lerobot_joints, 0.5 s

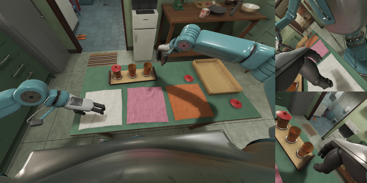R joints 83 47 -82 102 55 -61 46, 569 -193 952, 0 0 -100, 97 26 0, 29, tips 15 25 124, 22 69 125, 4 69 125. L joints 43 74 -56 135 90 -56 -41, 298 200 903, 1 0 -100, 0 100 0, 75, tips 15 -1 124, 21 -91 125, 4 -91 125. Torso joints 308. Base. Camera 135 -7 1347, 51 -5 -86, -10 -100 0
{"right_j1.pos": 82.9, "right_j2.pos": 47.3, "right_j3.pos": -82.0, "right_j4.pos": 101.7, "right_j5.pos": 54.6, "right_j6.pos": -61.3, "right_j7.pos": 45.5, "right_grip.pos": 30, "right_thumb_x.pos": 15.0, "right_thumb_y.pos": 25.0, "right_thumb_z.pos": 124.2, "right_index_x.pos": 21.6, "right_index_y.pos": 69.0, "right_index_z.pos": 125.4, "right_middle_x.pos": 4.5, "right_middle_y.pos": 69.1, "right_middle_z.pos": 125.1, "left_j1.pos": 42.5, "left_j2.pos": 73.7, "left_j3.pos": -55.9, "left_j4.pos": 134.8, "left_j5.pos": 89.7, "left_j6.pos": -55.7, "left_j7.pos": -40.6, "left_grip.pos": 78, "left_thumb_x.pos": 14.8, "left_thumb_y.pos": -1.3, "left_thumb_z.pos": 124.4, "left_index_x.pos": 21.2, "left_index_y.pos": -91.5, "left_index_z.pos": 125.4, "left_middle_x.pos": 3.6, "left_middle_y.pos": -91.5, "left_middle_z.pos": 125.4, "t1.pos": 307.7, "forward.pos": 0.0, "left.pos": 0.0, "turn_left.pos": 0.0}

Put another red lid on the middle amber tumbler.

{"right_j1.pos": 79.5, "right_j2.pos": 59.2, "right_j3.pos": -82.8, "right_j4.pos": 102.2, "right_j5.pos": 54.9, "right_j6.pos": -54.9, "right_j7.pos": 43.2, "right_grip.pos": 30, "right_thumb_x.pos": 15.2, "right_thumb_y.pos": 25.0, "right_thumb_z.pos": 124.2, "right_index_x.pos": 21.6, "right_index_y.pos": 69.0, "right_index_z.pos": 125.4, "right_middle_x.pos": 4.5, "right_middle_y.pos": 69.0, "right_middle_z.pos": 125.1, "left_j1.pos": 42.6, "left_j2.pos": 73.7, "left_j3.pos": -55.9, "left_j4.pos": 134.8, "left_j5.pos": 89.7, "left_j6.pos": -55.8, "left_j7.pos": -40.5, "left_grip.pos": 78, "left_thumb_x.pos": 14.8, "left_thumb_y.pos": -1.4, "left_thumb_z.pos": 124.4, "left_index_x.pos": 21.2, "left_index_y.pos": -90.8, "left_index_z.pos": 125.4, "left_middle_x.pos": 3.6, "left_middle_y.pos": -91.7, "left_middle_z.pos": 125.4, "t1.pos": 307.4, "forward.pos": 0.0, "left.pos": -0.2, "turn_left.pos": 0.0}
